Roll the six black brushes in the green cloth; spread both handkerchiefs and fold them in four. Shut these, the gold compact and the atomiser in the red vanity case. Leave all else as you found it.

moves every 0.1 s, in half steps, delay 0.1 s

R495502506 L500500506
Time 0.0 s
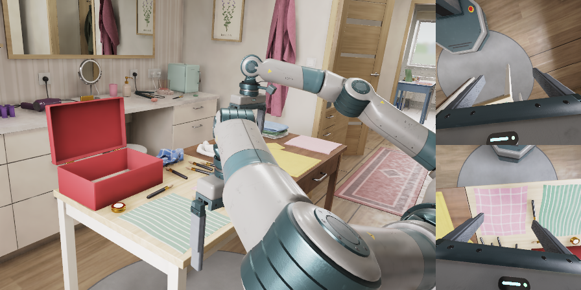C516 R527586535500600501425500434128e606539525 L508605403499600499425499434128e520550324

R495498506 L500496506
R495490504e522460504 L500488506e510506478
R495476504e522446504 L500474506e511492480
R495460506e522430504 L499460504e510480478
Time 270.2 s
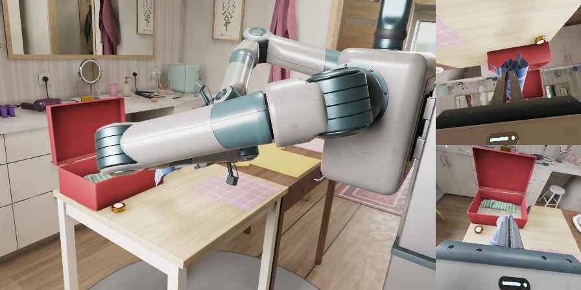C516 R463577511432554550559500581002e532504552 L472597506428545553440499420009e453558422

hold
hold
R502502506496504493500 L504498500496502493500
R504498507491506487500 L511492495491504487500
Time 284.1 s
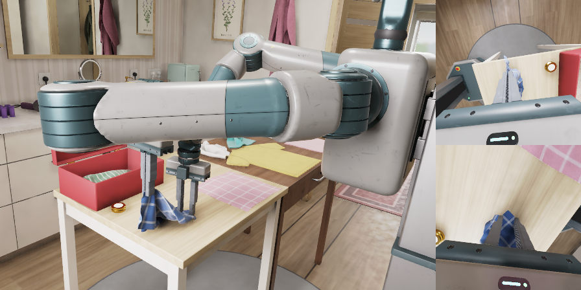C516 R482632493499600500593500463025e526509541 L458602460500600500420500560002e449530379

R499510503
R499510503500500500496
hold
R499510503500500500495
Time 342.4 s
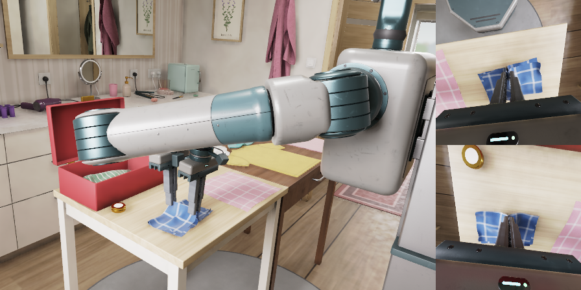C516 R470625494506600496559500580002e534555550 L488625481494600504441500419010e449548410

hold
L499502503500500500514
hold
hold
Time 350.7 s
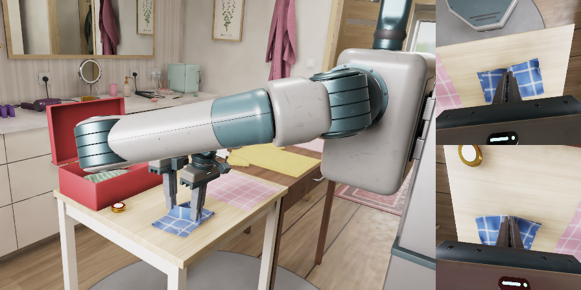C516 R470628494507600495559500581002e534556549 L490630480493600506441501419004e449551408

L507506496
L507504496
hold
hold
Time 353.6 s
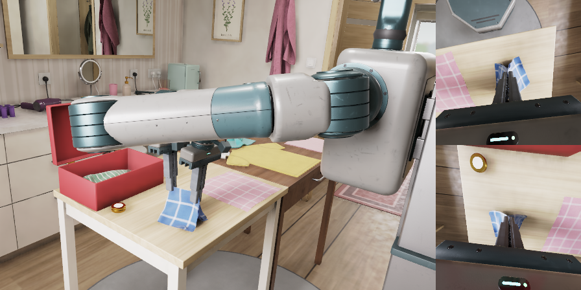C516 R470612494507600495562500578002e533548552 L489614480493600505438500422003e447540408

R503450505500512500500 L493450497498512501500
R503450505500514500500 L493450497498512501500
R501454509500520500500 L491454497500518500500
R502460511500526500500 L486460497500526500500
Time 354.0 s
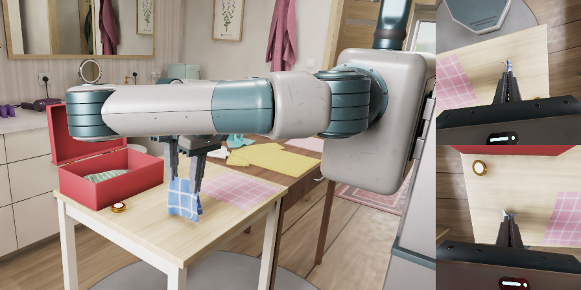C516 R470603495506600494568500574002e533543554 L488606479493600506433500426003e446535407

R503466515501534502500 L480466499501536502500
R502468518502542503500 L476472499500542504500
R504470521502546503500 L472474501500546504500
R503470524500548504500e499486506 L472472501500546504500e501468457
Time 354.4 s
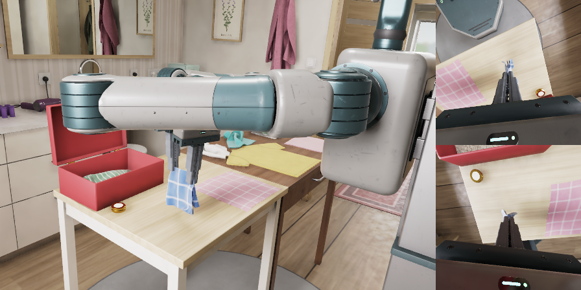C516 R471596496504600494580501560002e533540556 L485599478494599508420500439003e446530403

R505470523500548504500e506486513 L471472502500548504500e500468460
R502470522500548504500 L467472504502548506500e502470458
R505472523500548504500 L468472509500548504500
R504470521500548504500 L467472512500548504500
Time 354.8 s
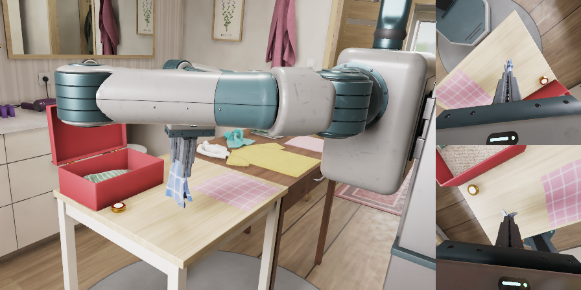C516 R471591500499600494593503536002e536538560 L480594478493599510407498463003e446525399

R504470521500546504500 L464472514499546506500
R503470524500546504500 L465472516500548507500
R503472524499548506500 L464470518500548507500
R502472522499548506500 L465470523500548507500
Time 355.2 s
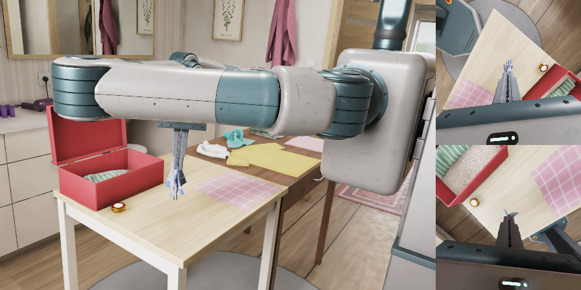C516 R472585503495600496599505510002e538536563 L474589480494599512401495490003e446522396

R504470521499548506500 L464470525499546506500
R502472522499546506500 L465470527499546506500
R503476519498540504500 L470474524499540506500
R503482515499530503500 L477480520499532506500
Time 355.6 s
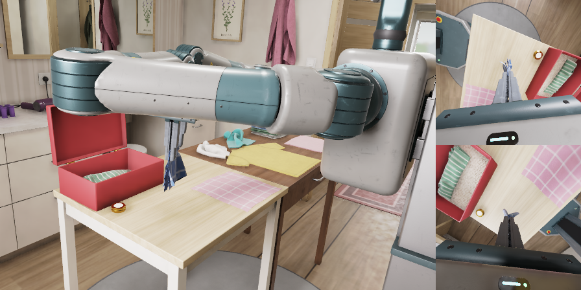C516 R472580506490599497598509482002e540534566 L469584483494599514402492517003e446520396

R502490511498520501500 L484488512
L493496507499510503500
R500500504 L498500504
R499502503500500500500
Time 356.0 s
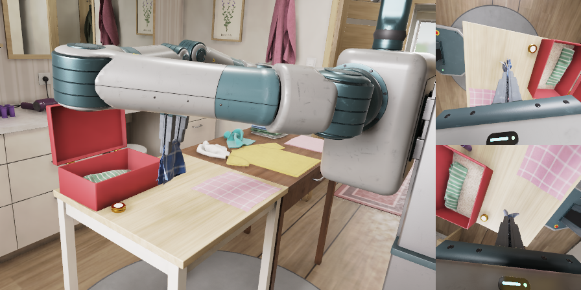C516 R473578508489599498594510469002e540533568 L465581485494599514405490530003e446518397

hold
hold
B501502500
B507512500
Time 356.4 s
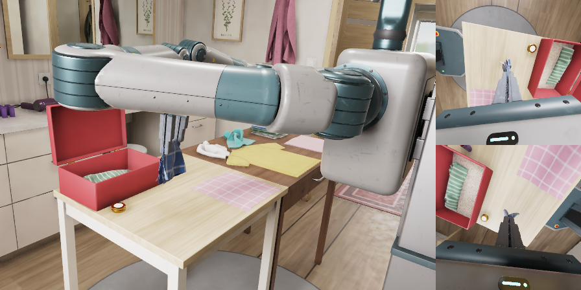C516 R473577508489599498594510469002e540533568 L465580485494599514406489531003e446518397

B514526500
B521538499
B525543498
L495506496501500497500 B524541499
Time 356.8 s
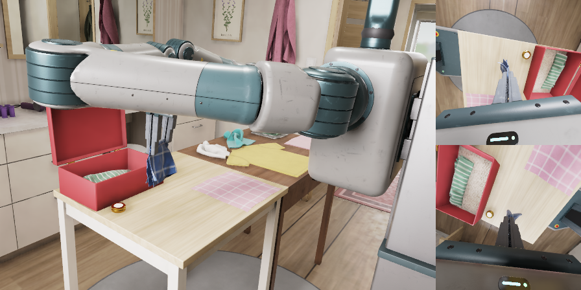C516 R461577502489599498594510469002e530533562 L453580480493599514406489531003e437518391

B517531501
B508515501
hold
R518494505
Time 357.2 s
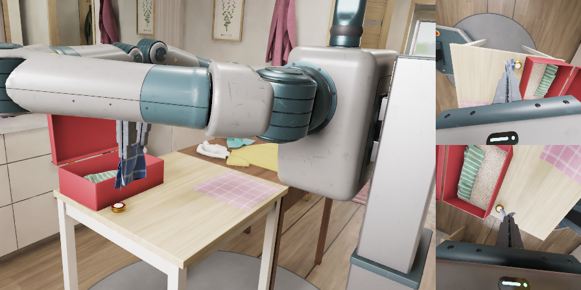C516 R447578497490599498595509469002e516532556 L440581474495599514405491531003e422518385

hold
hold
hold
hold
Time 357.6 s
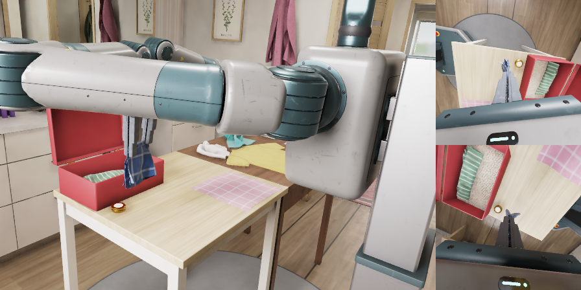C516 R449578498489599498594510469002e517532556 L442581475494599514405490531003e423519385

hold
hold
hold
hold
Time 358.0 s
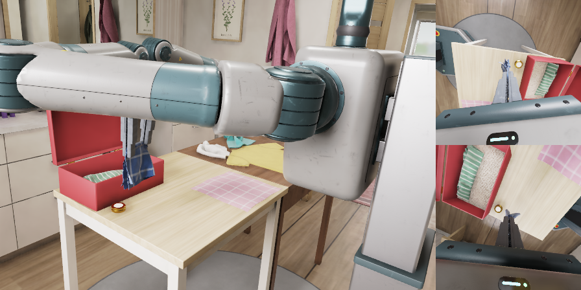C516 R449577497489599498594510469002e516532556 L442581475494599514405490531003e423519385

hold
hold
hold
hold
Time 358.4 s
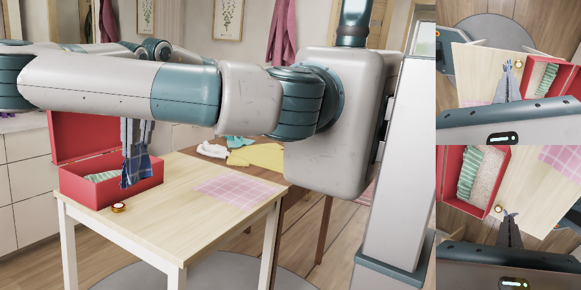C516 R449578497489599498594510469002e516532556 L442581475495599514405490531003e423519385

hold
hold
hold
hold
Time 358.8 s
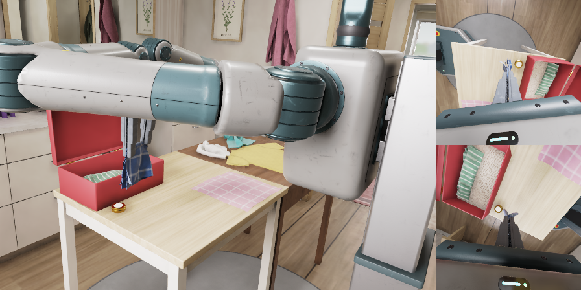C516 R449578497489599498594510469002e516532556 L442581475494599514405490531003e423519385

R494500509501504502500 L491500508501504502500
R483500518500506504500 L477500520502506503500
R467500531502512506500 L458500534502512506500
R455502541503516508500 L442500547503516508500
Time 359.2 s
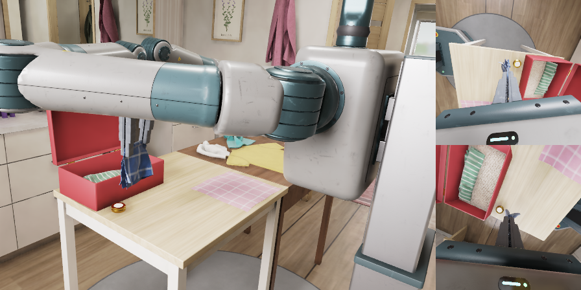C516 R447577499488599498594511467002e516532556 L439581477494599515406489533003e423519385

R448502548504518509500 L432500553504518509500
R444500550504518509500 L429498555505518511500
R444500550504518509500 L429498555505518511500
R443498548504520509500 L428496558503520512500e499494536
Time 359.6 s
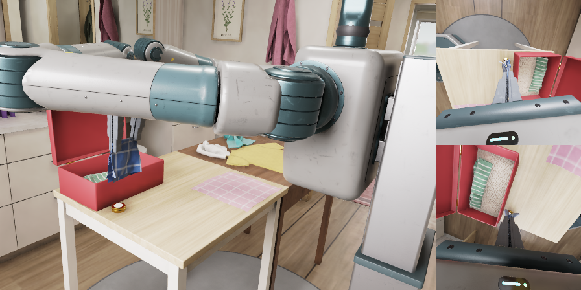C516 R438578507484599501589515458002e516531556 L428581485491598517411485542003e423520390

R444500550503520512500 L428496558503520512500e500494540
R444500550503520512500 L428496558503518512500e501492542
R444504550503518512500 L431500556503516512500
R445508547505514511500 L433504555505514511500
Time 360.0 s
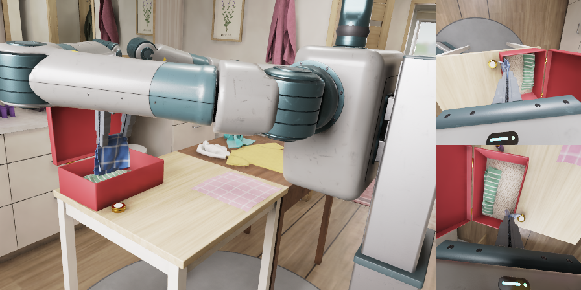C516 R428578515479598505583521448002e515530555 L416580495488597519417479551003e423519397

R445514547505510511500 L437512550505510511500
R447520543506506510500 L442520547508506512500
R448526541508502512500 L447526543508502512500
R449528540508500512500 L450528541508500512500
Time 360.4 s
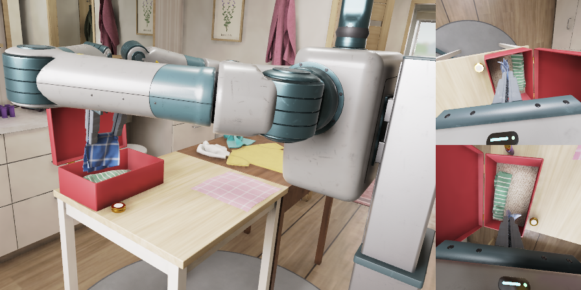C516 R419580522474596509579526445002e513531552 L405583503484596523421473555003e423521403

R450528541508500512500 L449528540508500512500
R450530541506500510500 L450528541509500511500
R451532539506500510500 L449530540506500510500e505514526
R453532537506500510500 L451532539506500510500
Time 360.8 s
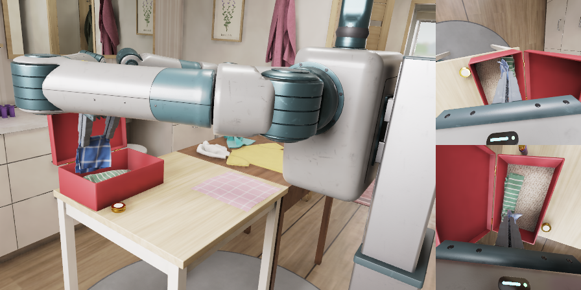C516 R410585529469594513577533446002e512532550 L396587510478594527423467554003e423524408

R459532533505500508500 L458530534505500508500
R468532528504500507500 L468532528504500507500
R474532522503500505500 L474532522503500505500
R479532519503500505500 L477534520503500505500
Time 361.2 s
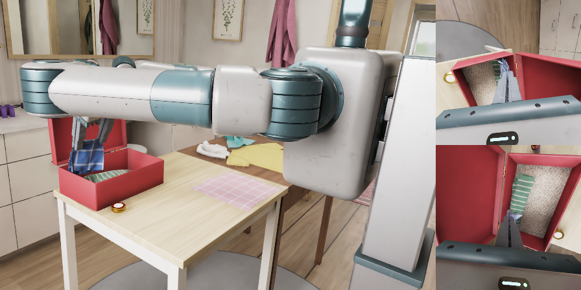C516 R403590534465593515576537447002e510535546 L389593515475592529424463553003e424527413

R480534517503500505500 L479532519
R480534517 L479532519502500503500
R484530515502500503500 L482528516502500503500
R487522513 L486522511502500503500
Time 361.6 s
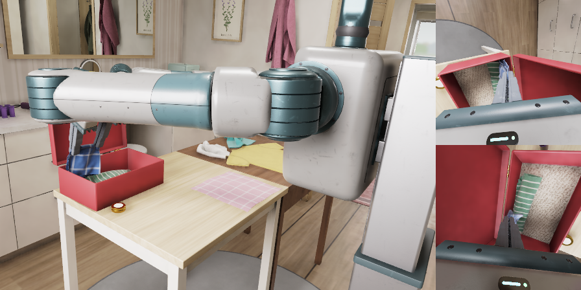C516 R399596537463592516576539448002e508537543 L385598519473592530425461553003e425531416

R494512509 L493514507
hold
hold
hold
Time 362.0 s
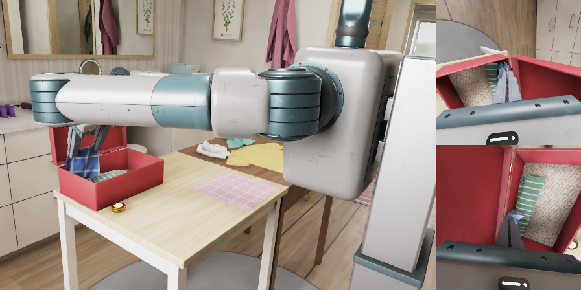C516 R397598539463591517575540448002e507538541 L383600520472591531425459552003e425533418

hold
hold
R504500500 L504498500
R508498497 L506498498
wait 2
